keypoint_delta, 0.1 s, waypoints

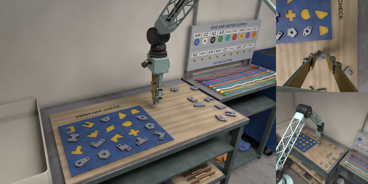R 104 543 1010, 2 100 1, -26 0 97, 44. Base. Camera 1485, 0 45 89, 100 0 0

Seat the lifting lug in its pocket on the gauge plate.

R422500481501500510491500486 B500500500
